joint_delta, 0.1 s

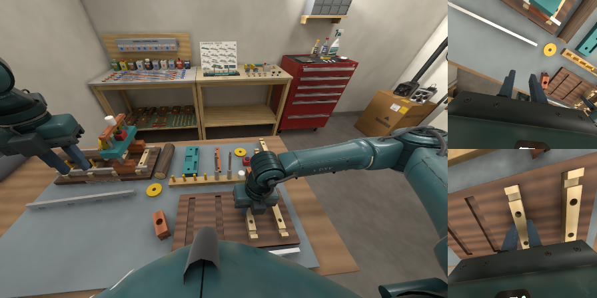R joints 79 41 -99 129 -107 79 -89, 315 -105 54, 2 7 -100, -1 -100 -7, 20. L joints 97 71 -78 116 100 -105 60, 378 321 242, 0 0 -100, 23 -97 0, 30. Torso joints 436. Base. Camera 112 -8 510, 73 -7 -67, -10 -100 0

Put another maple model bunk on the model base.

R501489496497500513508490 L500500500500500500500500
